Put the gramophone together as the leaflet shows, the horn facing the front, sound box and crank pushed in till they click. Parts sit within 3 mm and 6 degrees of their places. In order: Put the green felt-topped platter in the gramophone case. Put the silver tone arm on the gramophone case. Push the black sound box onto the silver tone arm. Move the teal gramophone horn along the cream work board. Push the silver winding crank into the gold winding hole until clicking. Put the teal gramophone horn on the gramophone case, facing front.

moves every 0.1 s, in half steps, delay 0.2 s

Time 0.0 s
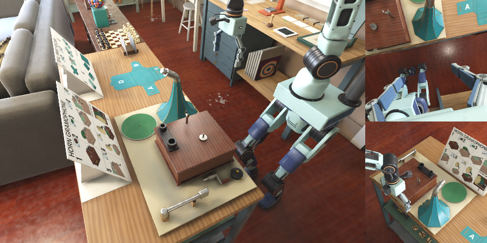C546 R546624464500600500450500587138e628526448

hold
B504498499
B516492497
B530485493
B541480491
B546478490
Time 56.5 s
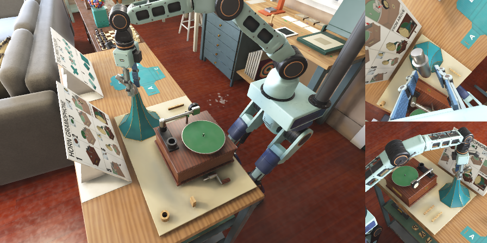C546 R448640431501600499522500598053e534562444

R500484500
R500468500
R502450498500498500500
R509438494
R529432479500494500500
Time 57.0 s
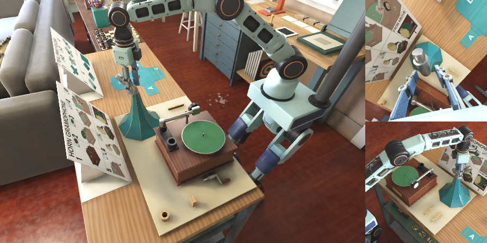C546 R448637431501600499522500598054e534561444

R550434460500490500500e542450495
R573446440500488500500
R588466431500486498500
R593480424500484498500
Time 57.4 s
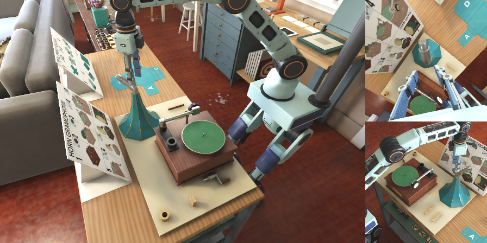C546 R454623427500600499517501599054e540555443

R595490422500482498500
R597500422500482498500
R595508424500482498500
R597516420500480498500
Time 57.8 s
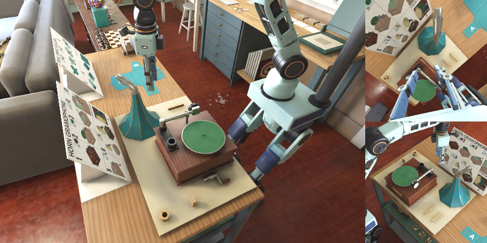C546 R474618410501600500505500600054e556541440

R597522422500480500500
R595530422500480500500
R592536427500478498500
R592544427500478498500
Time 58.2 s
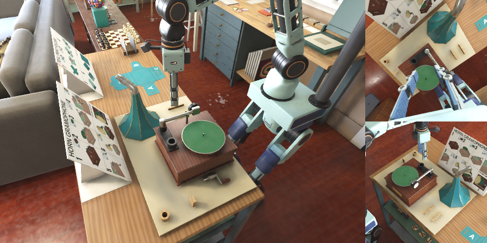C546 R495621393500600500491500600053e569534436

R586546430500482498500
R586554430498482498500
R583564434498482498500
R581572437500482498500e488508478
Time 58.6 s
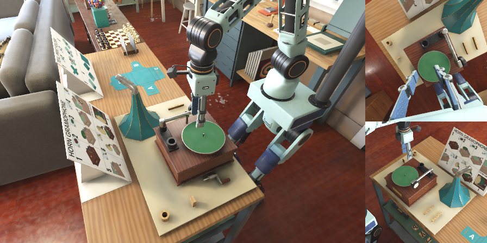C546 R515630377501600501475499597054e576532433

R573580440500484500500
R565590447498486500500
R560594456498488498500
R547594466498492498500
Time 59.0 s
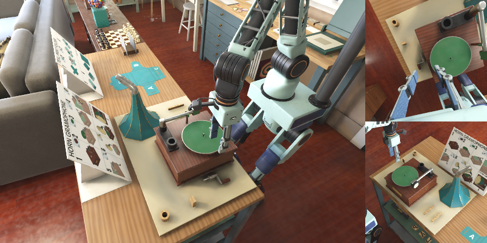C546 R532646363501600501463499593054e574534427

R533590477498494500500
R520578487
R511562494
R504542499
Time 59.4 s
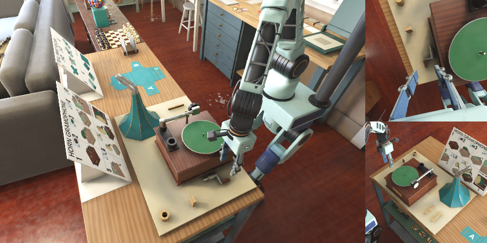C546 R543667355501600501456500590054e568540417

R500528502
R499518504
R499514504
R498508502
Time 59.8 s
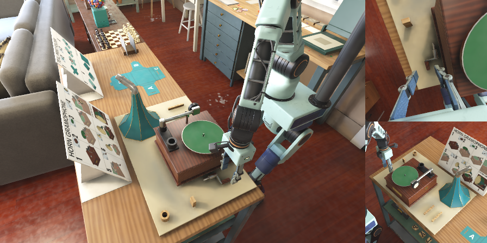C546 R544677354501600500456500590054e564544412

hold
hold
hold
R498514500500500500474
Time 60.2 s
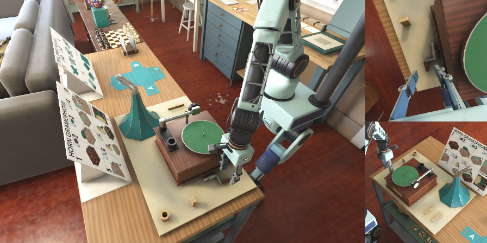C546 R544679355501600500456501590054e563544411

R498530500500502500500
R498542500
R500546500
R500536500
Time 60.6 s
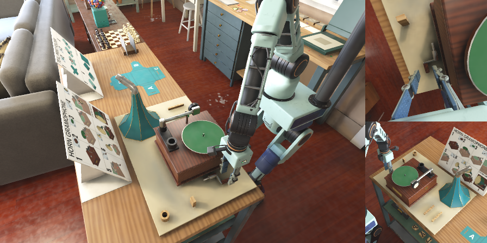C546 R543683355501600500457501590035e562546410

R498524500
R500512500500500500500
hold
hold
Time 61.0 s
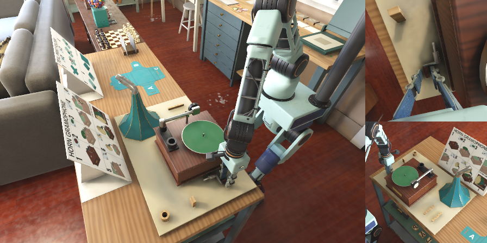C546 R543690355501600500457500590027e559550406

hold
R500500500500500500472
hold
hold
hold
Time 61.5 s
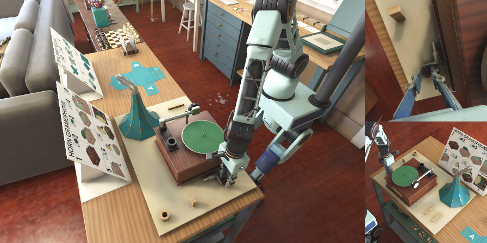C546 R543691355501600500457500590024e559550405

hold
hold
R500494500
R498484502500496500500
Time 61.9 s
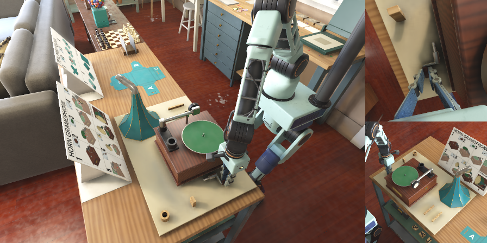C546 R543691355501600500457500590015e559550405

R500482502500486500500
R502486500500472500500
R504492499500458500500e484502517
R506496499500446500500e480504517
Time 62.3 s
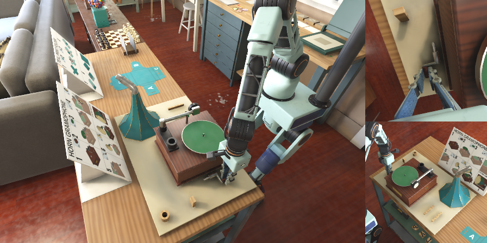C546 R543688355501600500450501587015e560549407

R506500501500442500500
R508502499500440500500
R506502499500448500500
R504504499500460500500
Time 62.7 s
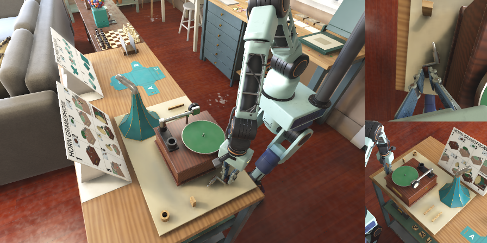C546 R545687355501600500420501560015e557549410

R504506499500470498500
R504510499500484500500
R502512500500494500500
R500514500500498500500
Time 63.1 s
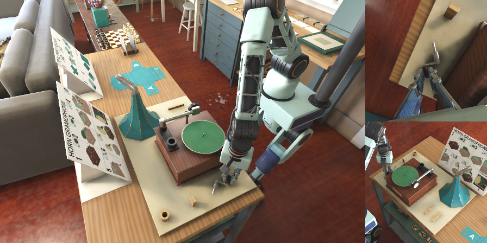C546 R546688355501600500406501535015e554551411

R498510500
hold
hold
hold
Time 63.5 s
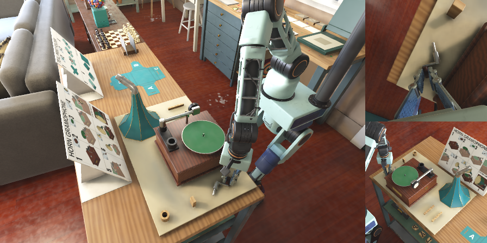C546 R546691355501600500406501533015e553552410

R500502500500500500516
hold
hold
hold
R502498500
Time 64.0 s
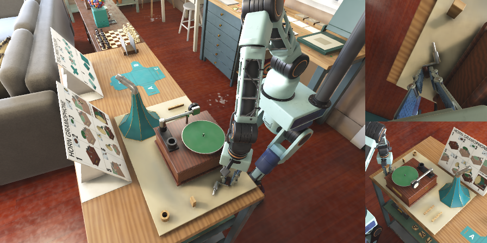C546 R546691355501600501406501533025e553553410

R500488500
R500474498498500500500
R494462499496500501500
R488456498492500503500
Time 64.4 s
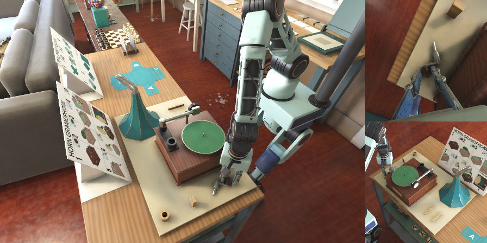C546 R546690355501600501406501533031e553552410

R474454492483500507500
R464460490477500508500
R460476490481500505500
R460492492485500504500
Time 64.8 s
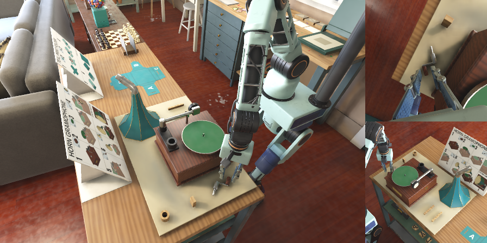C546 R543681354498600493406501533031e557546417

R473506496490500504500
R486514502
R494512503
hold
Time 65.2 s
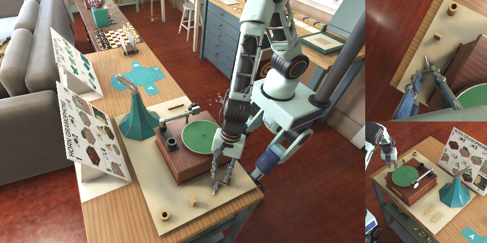C546 R535678352495598481406501533031e556544422

hold
hold
R499514496500500500503
R497528492500498500500
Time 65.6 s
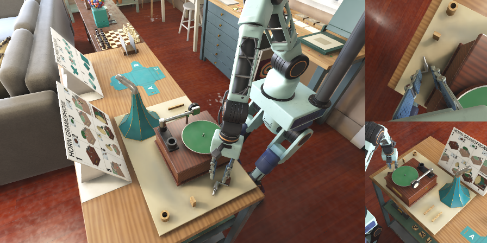C546 R534680353494598481406501533031e556545422

R496540490
R496542490
R499536492500500502500
R499524496
